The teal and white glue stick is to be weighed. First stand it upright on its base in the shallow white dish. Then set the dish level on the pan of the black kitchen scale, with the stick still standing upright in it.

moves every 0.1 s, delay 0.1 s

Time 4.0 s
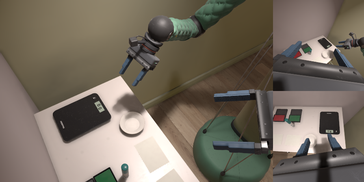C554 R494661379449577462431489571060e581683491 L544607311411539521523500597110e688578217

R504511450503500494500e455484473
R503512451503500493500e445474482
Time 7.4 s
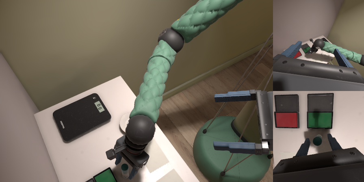C554 R491701313475594476430500571060e543664446 L544607311411539521523500597110e688578217

R499505499
hold
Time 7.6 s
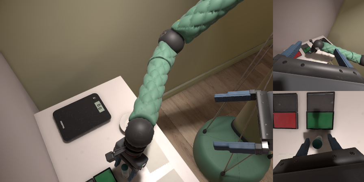C554 R490703312475594476430500571060e544664446 L544607311411539521523500597110e689578217

R500499501500500499500
R500498501500500499461
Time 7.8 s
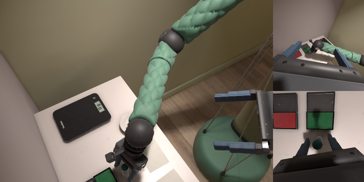C554 R490703312475594476430500571060e544664446 L545607311410539521523500597110e689578217

hold
hold
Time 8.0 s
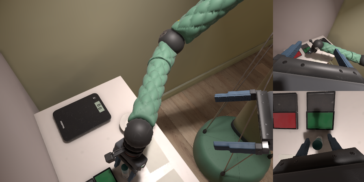C554 R490703312476594476430500571049e544664445 L544607311411539521523500597110e689578217

hold
hold
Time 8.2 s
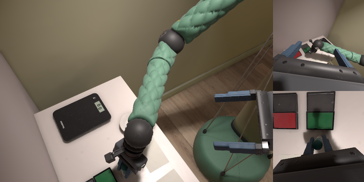C554 R490703312476594476430500571024e544664445 L544607311411539521523500597110e689578217

R501499502500500500496
R501498502
R501492502
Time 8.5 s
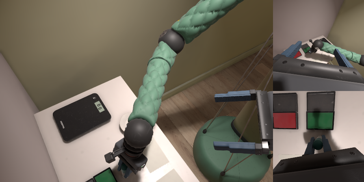C554 R490703312476594476430500571024e544664446 L544607311411539521523500597110e689578217

R500484502
R500476504e496496495
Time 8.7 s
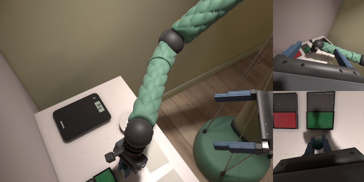C554 R490701312476594476430500571024e543663446 L544607311411539521523500597110e689578217

R501473506e496496497
R502479506
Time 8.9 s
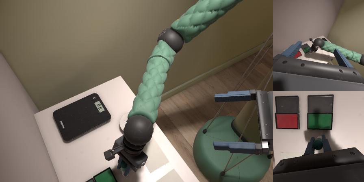C554 R490696313476594476430500571024e542663446 L544607311411539521523500597110e688578217

R501488504
R500495503
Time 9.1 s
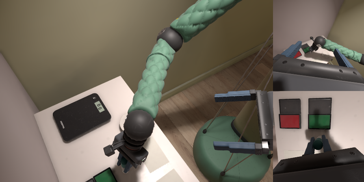C554 R491692314476594476429500571024e541662447 L544607311410539521523500597110e689578217

R500498502
hold
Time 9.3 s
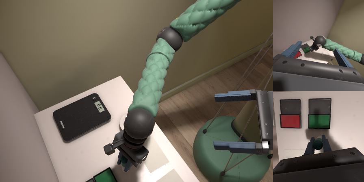C554 R490692314476594476430500571024e541662447 L544607311410539521523500597110e689578217

hold
hold
hold
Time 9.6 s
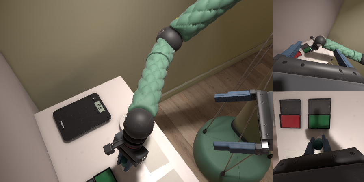C554 R490692314476594476430500571024e541662447 L544607311411539521523500597110e689578217

R501498507
R501498515499501500500
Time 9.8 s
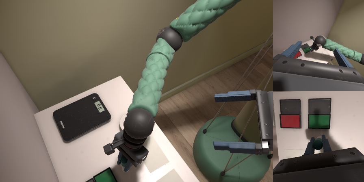C554 R491692315476594476430500571024e541662448 L544607311411539521523500597110e688578217

R502498526499503500500
R504498537500504500500
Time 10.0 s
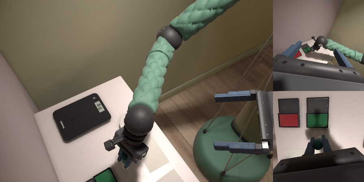C554 R491692320475594476431501572024e542663453 L544607311411539521523500597110e688578217

R505498547500504501500
R506499553500505500500
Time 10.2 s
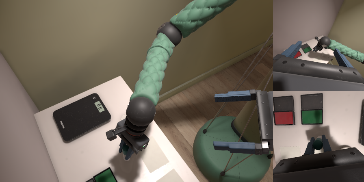C554 R492691330474594477433500575024e543664462 L544607311411539521523500597110e688578217

R505499557500505500500e509504544
R505499555500505500500
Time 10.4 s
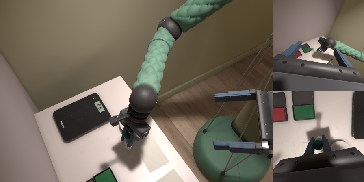C554 R493691342473594477436500577024e545664473 L545607311410539521523500597110e689578217

R505500553500506500500
R505501549500505500500
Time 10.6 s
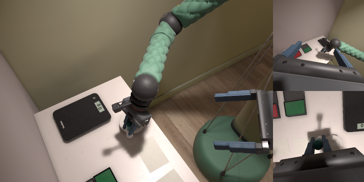C554 R494691353472593478440500580024e547664484 L545607311410539521523500597110e689578217

R504508538500504500500
R503515526500503500500
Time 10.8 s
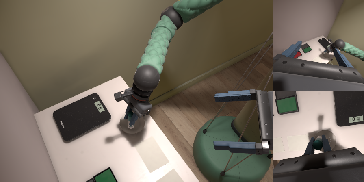C554 R495693362471593479442500582024e550664492 L545607311410539521523500597110e689578217

R501518514500503500500
R500517506
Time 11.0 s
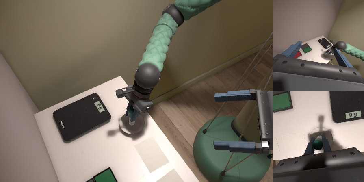C554 R495697365471593480444500583024e552664495 L544607311411539521523500597110e689578217

R501512502500501500500
R501506501
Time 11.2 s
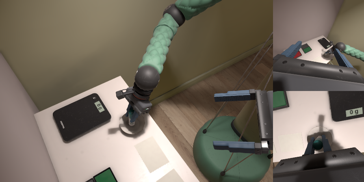C554 R496701366471594480445500583024e553665495 L544607311411539521523500597110e689578217

hold
hold
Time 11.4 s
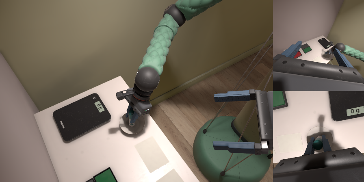C554 R496701366471593480445500583024e553665495 L544607311411539521523500597110e689578217

R500500501500500500526
R500500501
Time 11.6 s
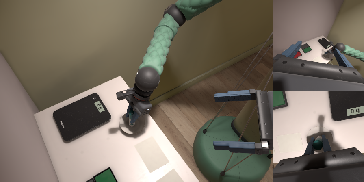C554 R496701366471593480445500583024e553665495 L544607311411539521523500597110e689578217

hold
hold
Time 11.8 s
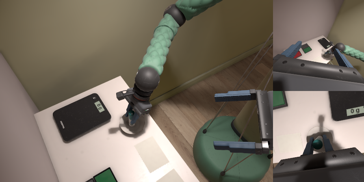C554 R496701366471594480445500583049e553665495 L544607311411539521523500597110e689578217

hold
hold
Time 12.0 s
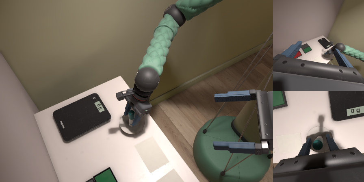C554 R495701366471594480445500583050e553665495 L544607311411539521523500597110e689578217

R503497503501500501500
R507495506
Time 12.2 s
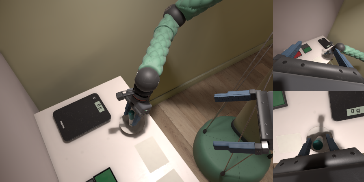C554 R496701366470593481445500583050e553665495 L544607311411539521523500597110e689578217

R511494509504497504500
R515494512509494507500
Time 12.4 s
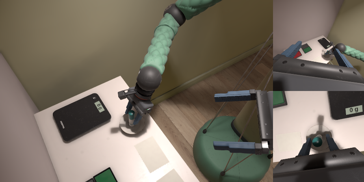C554 R498700368468593483443496582050e553664497 L544607311411539521523500597110e689578217

R517494511512492510500
R516495508513491511500
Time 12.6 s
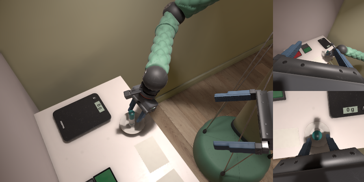C554 R502699370462592489439485578050e552663498 L544607311411539521523500597110e689578217

R515498505513491511500e480484495
R515500502513491510500e470474493
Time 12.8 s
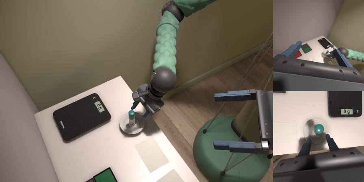C554 R505699371455589495436472571050e548660498 L544607311411539521523500597110e689578217

R512501500512492510500e467471488
R510502498511492509500e464468484
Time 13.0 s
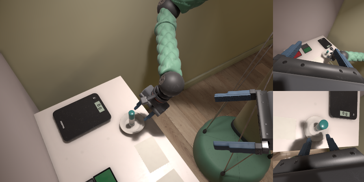C554 R508699371448586500434460564050e541653497 L544607311411539521523500597110e689578217

R509502497510493508467e460463479
R509501497511493508500e459459474
